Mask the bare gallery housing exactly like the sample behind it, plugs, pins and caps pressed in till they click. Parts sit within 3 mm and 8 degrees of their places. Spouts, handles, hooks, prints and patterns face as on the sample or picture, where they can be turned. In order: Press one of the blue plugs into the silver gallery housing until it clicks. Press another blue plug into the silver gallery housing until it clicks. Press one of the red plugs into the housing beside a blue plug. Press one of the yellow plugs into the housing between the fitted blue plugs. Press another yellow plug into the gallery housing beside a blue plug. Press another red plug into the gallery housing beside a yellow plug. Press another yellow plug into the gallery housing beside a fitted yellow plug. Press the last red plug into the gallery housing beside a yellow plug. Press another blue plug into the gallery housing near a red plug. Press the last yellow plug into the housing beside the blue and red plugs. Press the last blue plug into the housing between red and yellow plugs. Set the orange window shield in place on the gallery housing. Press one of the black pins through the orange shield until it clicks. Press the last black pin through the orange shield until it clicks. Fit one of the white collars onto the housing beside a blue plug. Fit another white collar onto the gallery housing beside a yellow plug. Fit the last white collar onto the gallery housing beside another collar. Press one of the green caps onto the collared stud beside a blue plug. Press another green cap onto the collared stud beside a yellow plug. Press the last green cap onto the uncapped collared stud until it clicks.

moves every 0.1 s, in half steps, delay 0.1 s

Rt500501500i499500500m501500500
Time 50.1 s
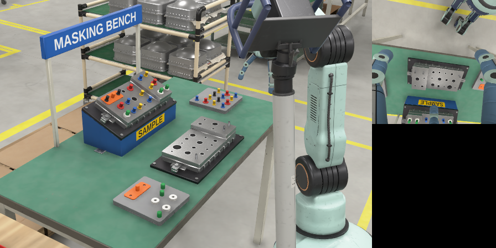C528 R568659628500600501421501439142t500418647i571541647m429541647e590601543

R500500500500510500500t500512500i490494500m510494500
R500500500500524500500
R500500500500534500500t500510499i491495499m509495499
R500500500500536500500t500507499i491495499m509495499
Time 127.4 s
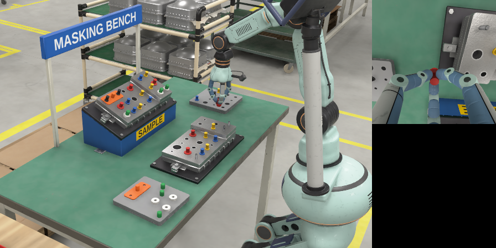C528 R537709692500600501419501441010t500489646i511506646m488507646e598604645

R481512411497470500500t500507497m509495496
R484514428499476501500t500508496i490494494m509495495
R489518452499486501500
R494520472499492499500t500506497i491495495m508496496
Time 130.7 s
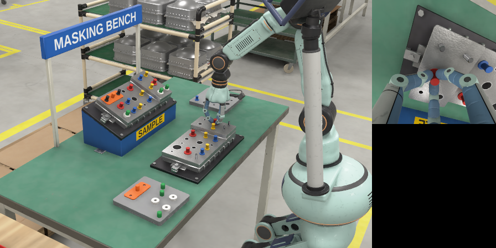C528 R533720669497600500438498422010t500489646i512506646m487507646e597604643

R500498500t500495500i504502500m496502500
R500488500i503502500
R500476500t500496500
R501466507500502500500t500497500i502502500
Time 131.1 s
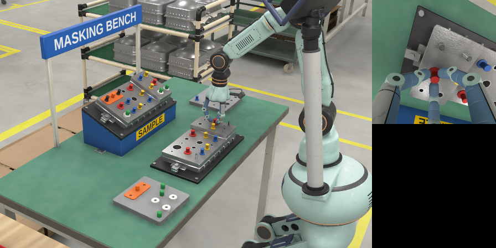C528 R533718669497600500438498422018t500484646i515508646m484509646e598604643

R503462520500504500500t500496501i502502501m498501501
R507466544499512499500i502502501m498501500
R510474569499522499500
R513486583500528500500t500499500
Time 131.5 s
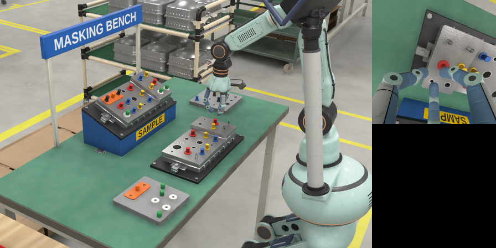C528 R534711676497600500433498426024t500480646i517510647m482510646e601603642

R514492590500534500500t500499500
R514494585500536500500
R514498582501534499500
R513500578501534499500
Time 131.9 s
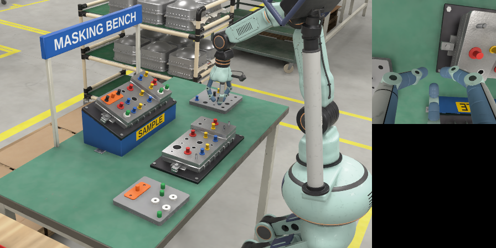C528 R537709696497600500416497446025t500479646i518510647m482510646e598604646

R512500573501534499500
R512500571501534499500
R512500571501536499500
R512500571500536500500
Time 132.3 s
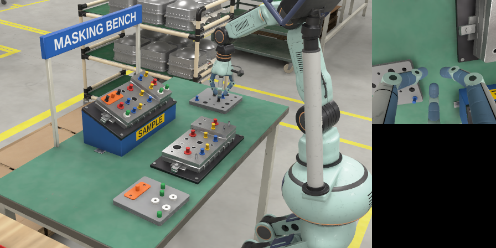C528 R540709712498600500405498470025t500479646i518510647m482510646e593607652

R512500571500534500500
R512500571501534499500
R512500571501534499500
R513502572500536500500
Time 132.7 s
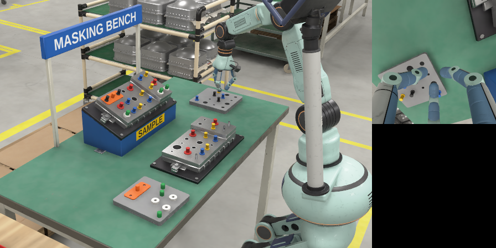C528 R543708730499600500400499499025t500479646i518510647m482510646e589612663

R513504575500536500500
R513508575501534499500
R512514576501534499500
R512526579501534499500
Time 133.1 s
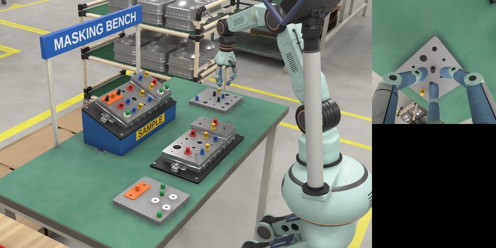C528 R546710744499600500403499523025t500479646i518510647m482510646e587617671

R513538578500534500500
R510552561500530500500
R507558541501524499500
R504550521501518499500
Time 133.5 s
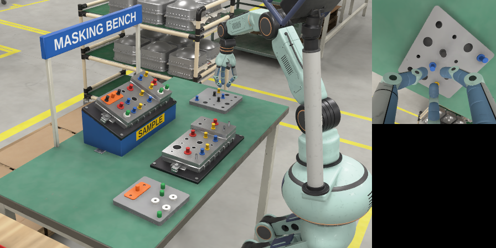C528 R549719759500600500411500546025t500479646i518510647m482510646e584626684

R501536507500510500500
R500516500501504501500
R500504500
hold
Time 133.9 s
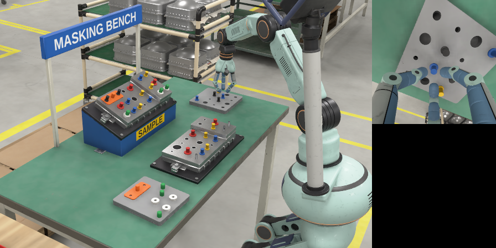C528 R549726761500600500415500552025t500479646i518510647m482510646e583630688

hold
R503514500
R503530500t500505500i496497500m504498500
R503536500
R500532500t500505500i495497500
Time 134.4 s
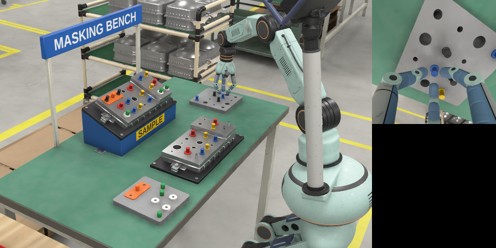C528 R549729761500600500415500552024t500480647i517510647m482510646e583631689

R500520500t500505500i495498500m504498500
Rt500505500i495498500m504498500
Rt500505500i495497500m504498500
Rt500505500i499499499m504498500
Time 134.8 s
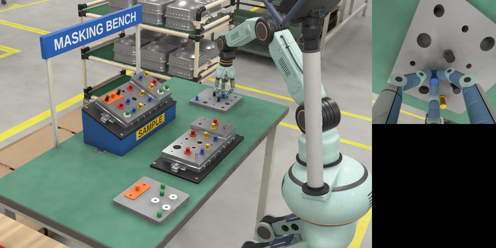C528 R549733761500600500414500552011t500487647i512507647m487508646e582633690

Rt500502498i496497497m503498498
R500498500t500505497i491495495m507496496
R500488500i490495495m508495495
R499472499t500505497i491496496m507496496
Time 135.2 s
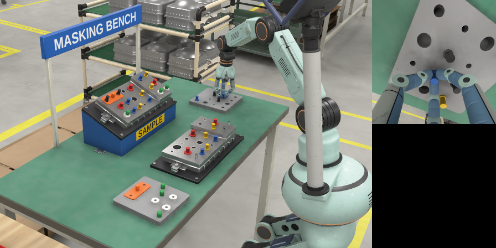C528 R549733761500600500414500552009t500489646i511506647m488507646e582633690

R497450494500496500500i492496496
R497434486500492500500
R489426466500488500500
R480428446500484500500
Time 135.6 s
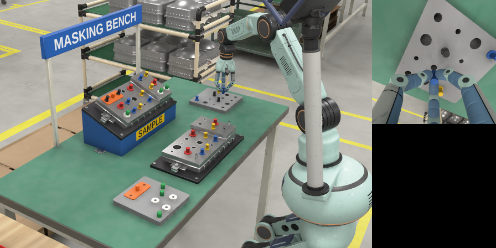C528 R549723760500600500413499549008t500489646i510506647m488506646e583628686

R474442427499482499500
R471460412499480499500
R469478407500476500500
R467488403500476500500t500506497i490495495m509495495
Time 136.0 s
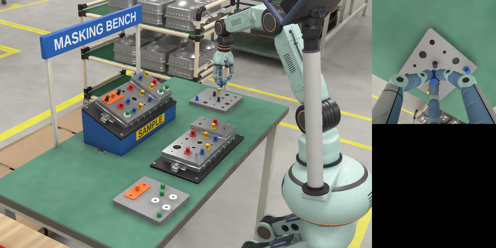C528 R544710745500600501407500537008t500489646i510506647m488506646e585619674

R469496404497476500500t500507497i489495494m510495494
R467500403497474500500t500506497i491495495m509496495
R466500404499474499500t500507497i490495494m510495495
R467500405500474500500i489495494
